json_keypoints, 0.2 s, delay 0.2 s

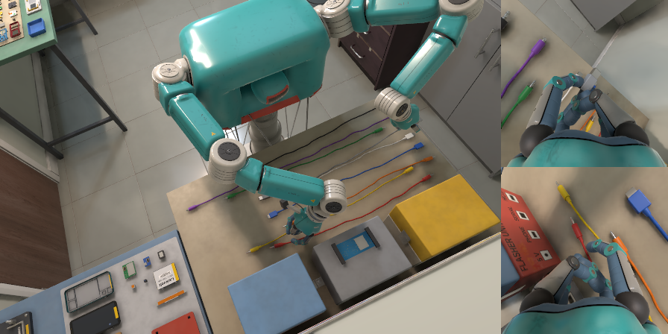R 536 -112 39, 4 -58 -82, -7 81 -58, 0, tips 0 24 80, 13 0 123, 0 -5 96, -14 0 123. L 363 394 83, 0 58 -82, -1 82 58, 0, tips 0 -24 80, 11 0 122, 0 5 96, -12 0 122. Base. Camera 774 -205 1021, -46 6 -89, 36 92 -13
{"right": {"points": [531.6, -42.6, 137.4, 537.0, -119.8, 45.2, 535.6, -103.5, 33.6], "thumb": [0.0, 23.8, 79.5], "index": [13.3, 0.0, 123.2], "middle": [0.0, -5.4, 95.8], "ring": [-13.5, 0.0, 123.1]}, "left": {"points": [363.1, 324.9, 180.9, 362.9, 402.4, 88.7, 363.1, 386.0, 77.1], "thumb": [0.0, -23.9, 79.7], "index": [10.8, 0.0, 121.9], "middle": [0.0, 5.2, 96.4], "ring": [-12.4, 0.0, 121.9]}, "base": [0.0, 0.0, 0.000]}

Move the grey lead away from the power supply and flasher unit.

{"right": {"points": [531.8, -42.5, 137.1, 537.2, -119.7, 44.9, 535.7, -103.4, 33.3], "thumb": [0.0, 23.8, 84.7], "index": [13.6, 0.0, 123.3], "middle": [0.0, -12.0, 85.2], "ring": [-13.3, 0.0, 123.1]}, "left": {"points": [344.9, 326.9, 126.1, 341.2, 404.3, 33.9, 342.0, 388.0, 22.4], "thumb": [0.0, -23.8, 84.6], "index": [-4.0, 0.0, 113.1], "middle": [0.0, 12.1, 85.2], "ring": [2.5, 0.0, 113.2]}, "base": [0.0, 0.0, 0.001]}
